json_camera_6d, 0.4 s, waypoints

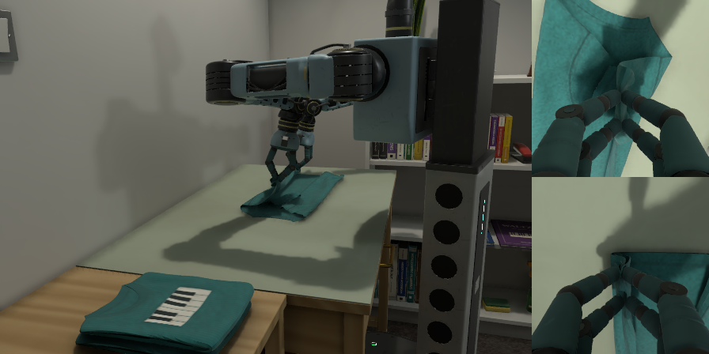R 112 -46 1642, -20 92 34, 90 31 -31, 0, tips 18 -7 132, 19 9 132, -19 13 131, -19 -3 131. L 38 -5 1319, -18 96 22, -98 -19 6, 0, tips 18 8 131, 19 -6 132, -19 -5 132, -19 9 132. Base. Camera 413, -3 -97 -25
{"right": {"position": [0.112, -0.046, 1.642], "rotation": [0.388, -0.248, 0.888, 0.900, 0.310, -0.306], "gripper": 0.000, "thumb": [0.018, -0.007, 0.132], "index": [0.019, 0.009, 0.132], "middle": [-0.019, 0.013, 0.131], "ring": [-0.019, -0.003, 0.131]}, "left": {"position": [0.038, -0.005, 1.319], "rotation": [-0.095, 0.202, -0.975, -0.980, -0.192, 0.056], "gripper": 0.000, "thumb": [0.018, 0.008, 0.131], "index": [0.019, -0.006, 0.132], "middle": [-0.019, -0.005, 0.132], "ring": [-0.019, 0.009, 0.132]}, "base": [0.000, 0.000, 0.000]}

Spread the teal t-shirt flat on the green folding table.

{"right": {"position": [0.124, -0.029, 1.640], "rotation": [0.389, -0.241, 0.889, 0.860, 0.440, -0.257], "gripper": 0.000, "thumb": [0.018, 0.023, 0.112], "index": [0.019, -0.032, 0.100], "middle": [-0.019, -0.027, 0.103], "ring": [-0.019, 0.033, 0.100]}, "left": {"position": [0.068, 0.031, 1.315], "rotation": [0.065, 0.217, -0.974, -0.965, -0.235, -0.117], "gripper": 0.000, "thumb": [0.019, -0.021, 0.113], "index": [0.019, 0.032, 0.100], "middle": [-0.019, 0.035, 0.098], "ring": [-0.019, -0.031, 0.100]}, "base": [0.000, 0.000, 0.000]}
